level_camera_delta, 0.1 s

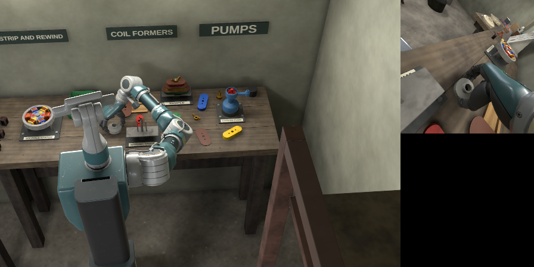R -365 1528 1483, 0 100 -1, -91 0 -41, 52, tips 15 12 124, 24 79 125, 6 79 125, -9 40 60, -21 40 54. Base. Camera 1545, 1 73 69, 100 -1 0

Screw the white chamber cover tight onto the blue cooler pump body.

R500495499500500500485t502527495i499487498m500486497r500500499l500500499 B500500500
